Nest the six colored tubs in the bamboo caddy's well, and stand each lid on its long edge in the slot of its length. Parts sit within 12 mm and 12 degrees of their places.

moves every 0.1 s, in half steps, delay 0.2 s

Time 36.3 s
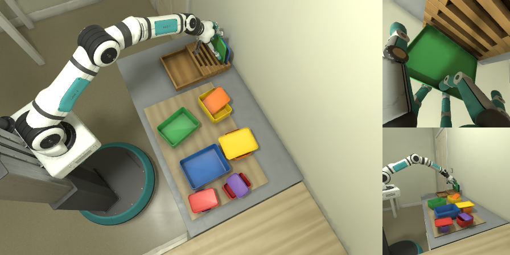C569 R536733462559572536477472593150t500390635i490503629m567592633r485520648l475492647e433648372

hold
R499496496501500503500
R499498497502500507500
R499498497503498510500
R496500499502498511500
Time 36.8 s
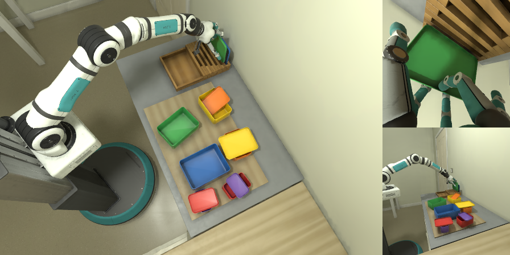C569 R536733461558573536478472593150t500390635i490503629m567592633r485520647l475492646e433648372

R496500499503498510500
R498502499
R501504498
R503504499
hold
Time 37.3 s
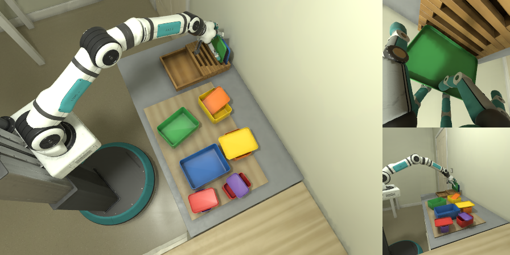C569 R535734462552576538479468592150t500390635i490503629m567592633r485520647l475493646e434649371

R493500495
R491500495
R499500497
R506500500
R499502496
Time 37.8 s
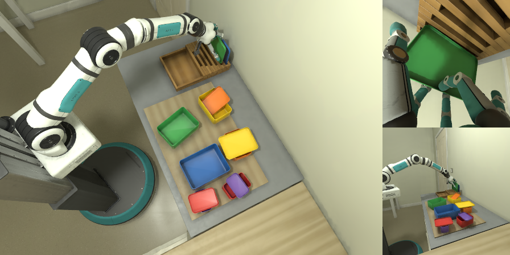C569 R535735461552576538479468592150t500390635i490503629m567592633r485520647l475493646e434649371

R494500494
R499498497
R506500502
R503504499
R498504493
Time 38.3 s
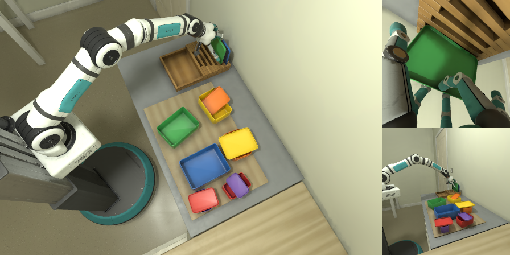C569 R535736461552576538479468592150t500390635i490503629m567592633r485520647l475493646e434649371

R499502489
R502506488
R501512492
R497518497499500497500
R493522502496500494500
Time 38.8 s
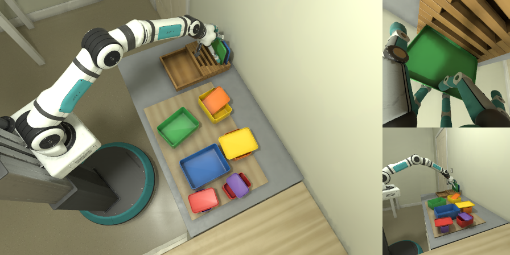C569 R536738461552576538479468592150t500390635i490503629m567592633r485520647l475493646e435650371

R489524507494500494500
R491526507494500494500
R494522506494500494500
R497516501
R498508499
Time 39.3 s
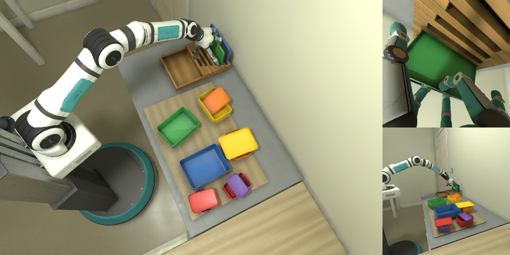C569 R534744462555575536477472593150t500390635i490503629m567592633r485520647l475493646e434653374

R499502497
hold
hold
Rt500511507i504499505r497504500l495499500
Rt500499500i513496511r495507500l492497500
Ri509497506r495506499l493497499
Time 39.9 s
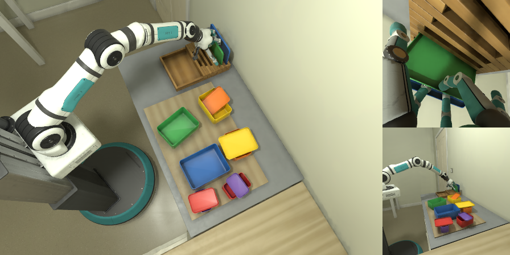C569 R534747462556575534477474594150t500390635i490503629m567592633r485520647l475493646e434655375

Rt500495496i508497504r497505500l495498500
Rt500500499i508497503r500501500l500500501
Ri509497504r501499500l502500501
Rt500499500i510497505l503501501
Ri510497504r501498500
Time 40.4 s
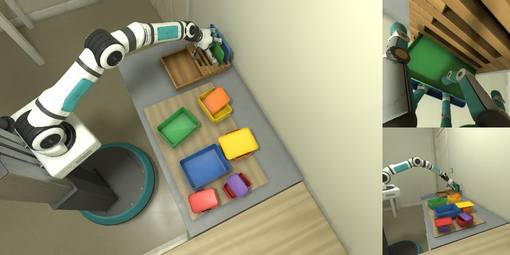C569 R534747462556575534477474594155t500390636i501500637m567592633r480527647l468490646e434655375

Ri510497504
Rt500502501i510497504
Ri511497503
Rt500501500i511497503
Rt500499499i510496502
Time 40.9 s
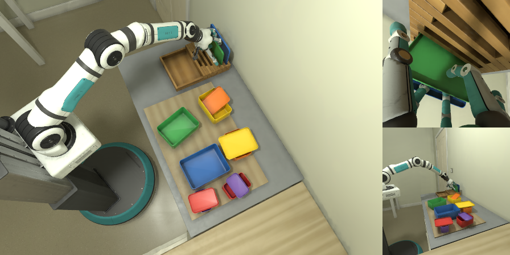C569 R534747462556575534477474594154t500390636i515495643m567592633r482525647l470491647e434655375

R499490496t500498499i509497502
R498478495
R495454490
R498438476t500501500i502499500
R508442433494494498500
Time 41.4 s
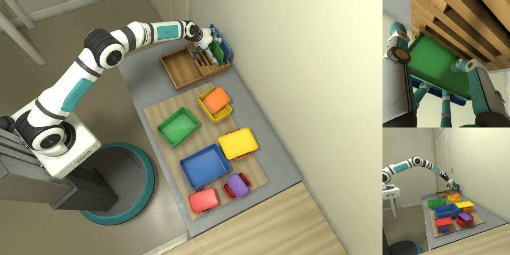C569 R534745462556575534477474594154t500389636i529491646m567592633r482525647l470491647e434653374

R518460392488484498500
R524478375482476496500
R525490378477470494500t500499500
R523498385470464494500
R522498389468462495500
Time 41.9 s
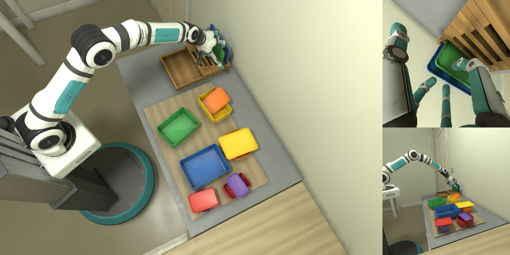C569 R537733443555576534467482593153t500390636i531490646m567592633r482525647l470491647e433638363

R524498383463460498500t500501500
R526500371456456499500
R528498364451454502500
R528500364445454506500
R528500366439454511500t500499500
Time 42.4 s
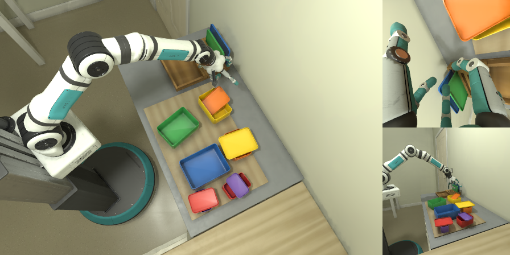C569 R543734412546584527436511576153t500390636i531490646m567592633r482525647l470491647e436632350

R528500366433452515500
R529500368429454522500
R528502370427456528500t500501500
R527508372433460530500
R527514372443468529500
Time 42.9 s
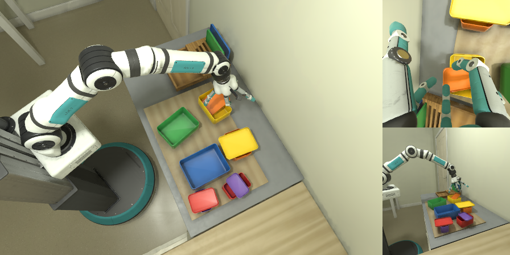C569 R551734375531595494409531528154t500389636i531490646m567592633r482525647l471491647e444637343

R521522391459478522500t500499500
R516528417475488510500
R509524450488494504500
R502518475t500502501
R500510494
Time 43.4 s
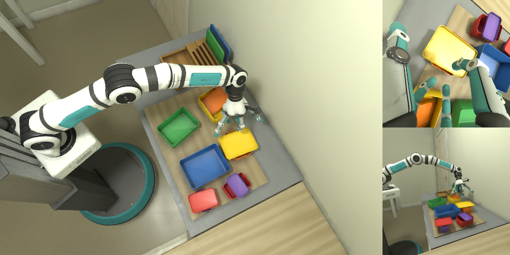C569 R557739345516590459401515493154t500389635i531490646m567592633r482525647l471491647e454652341

R498506499t500501500
Rt500499499
hold
hold
hold
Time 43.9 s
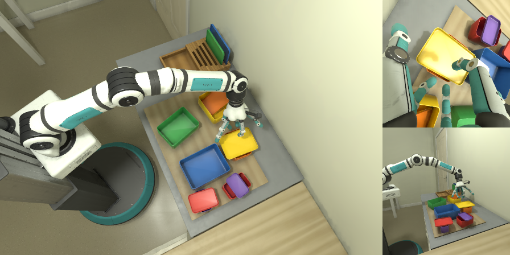C569 R558743341516589458401514492153t500390636i531490646m567592633r482525647l471491647e455654340

hold
Rt500499500
R496498501
Rt500501500
R497496501t500502501
hold
Rt500499500
R496506501t500499499
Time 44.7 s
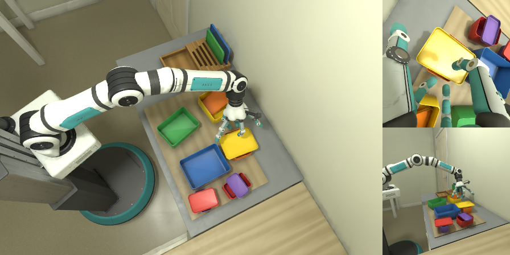C569 R558742342516589458401514492153t500390636i531490646m567592633r482525647l471491647e455654340

R495518502500498500500
R494528504t500501500
R497532503t500500499
R498530499
R499524496t500499500
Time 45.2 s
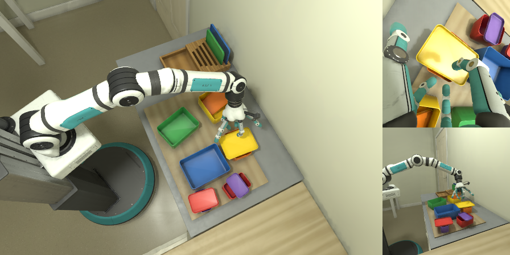C569 R557746342516589458401514491153t500390636i531490646m567592633r482525647l471491647e455655340

R501512490
R504502482
R507500473
R511502463
R513506458
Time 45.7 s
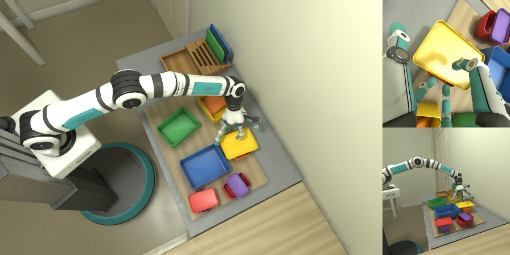C569 R558752341516589458401514491154t500389635i531490646m567592633r482525647l471491647e457658340

R514508458
R509512469
R503514486
R499516496
R499514496
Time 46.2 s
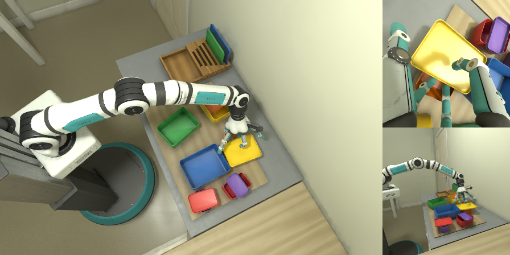C569 R562754331516589458401514491154t500389636i531490646m567592633r482525647l470491647e459661336

R501510490496500499500
R503502484495500496500
R500494487487500494500
R498486495476500490500
R496486505470500490500
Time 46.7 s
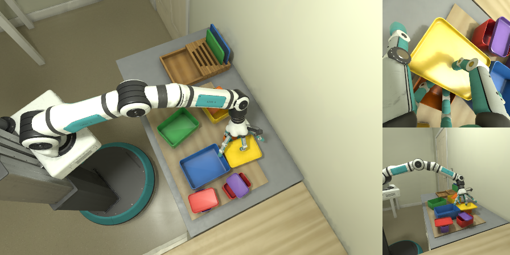C569 R563758329517588456401514490154t500389636i531490646m567592633r482525647l470491647e460663335

R495486507468500489500
R497488503475500491500
hold
hold
hold
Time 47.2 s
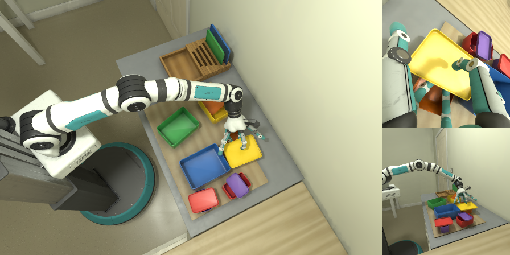C569 R563754328524574437403520486154t500389636i531490646m567592633r482525647l470491647e459665341

hold
Rt500503502i498501500r501498500
Rt500501500i493502501r504495500l506502500
Ri488504497
Rt500498499i487504496
Ri486505494
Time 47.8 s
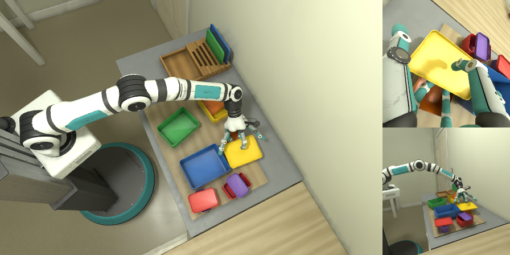C569 R563754328524573437403520486151t500391637i528491647m567592633r483522647l473492647e459665341

Ri488504495
Rt500502501i489504495
Ri489504495
Rt500501500i490503495
Rt500499499i490503495
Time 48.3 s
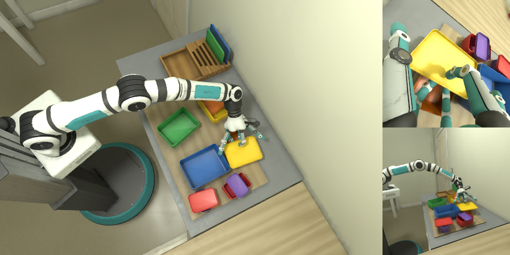C569 R563754328524573437403520486149t500390636i509497640m567592633r485520647l476493647e459665341

Rt500498499i490503494
Ri490503494
Ri491503494
Rt500501500i490503492
Ri490503491r501500499
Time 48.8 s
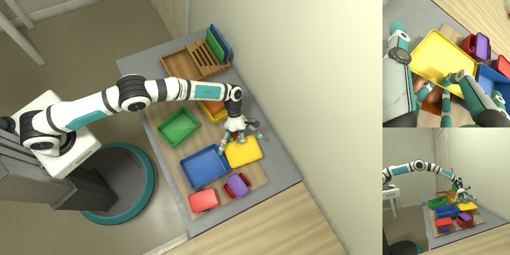C569 R563754328524573437403520486150t500389635i495502632m567592633r485520647l476493647e459665341

Ri490503490l502499499
Ri491503490r503499498l503498498
Rt500499500i493503491r505498498l505497497
Ri495502493r507497498l506497497
R496488501i497502494r508496498l508496497
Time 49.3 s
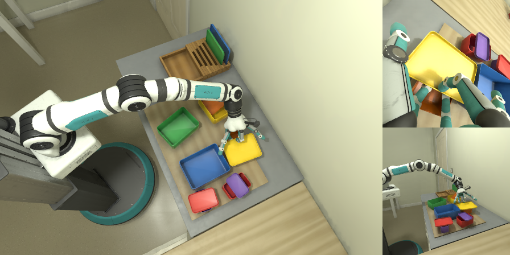C569 R563754328524573437403520486150t500390636i488504627m567592633r484521647l475493647e459665341

R496478501
R497456503501500498500
R494438511
R486428548510502495500
R472434588522506491500
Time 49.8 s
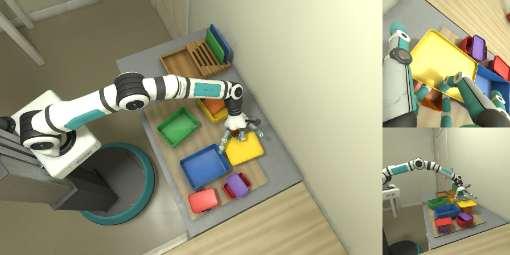C569 R563748329525573437403521486150t500389636i489503626m567592633r486519646l477492646e458662341

R465444613540512482500
R463454618557518475500
R464460617571524474500
R464466617578528476500
R463468618581532479500
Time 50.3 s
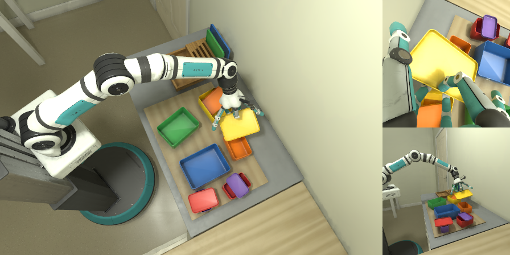C569 R556734355532586461407537506149t500389636i489503626m567592633r486519646l477492646e449644344

R462468622580532483500
R463468625575534486500
R463468625569536490500
R464470627563536496500
R464470627558536499500
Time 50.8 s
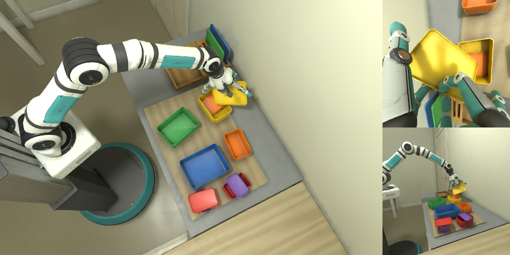C569 R546726389544589513423530557149t500389636i489503626m567592633r486519646l477491646e436628342

R464470627551536501500
R462468627546536503500
R464474623539534505500
R468482616532532507500
R471496613527532507500
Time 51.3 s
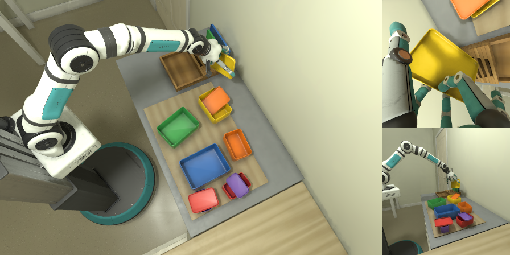C569 R537718423552578536448496585149t500389636i489503626m567592633r486519646l477491646e428624349

R473510609523530506500
R477540598520526505500
R484570583516520503500
R491582556510514501500
R498572529506508502500
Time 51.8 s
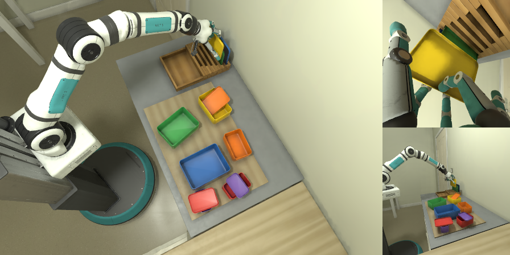C569 R530722452557573537473475593149t500389636i489503626m567592633r486519646l477491646e427632363

R502548507
R501528498
R499512496
R499506496
R499502497
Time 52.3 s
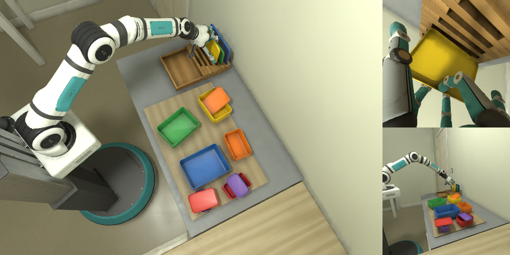C569 R530737459558573536478472593149t500389636i489503626m567592633r486519646l477491646e430643371

hold
hold
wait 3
R502498494
hold
hold
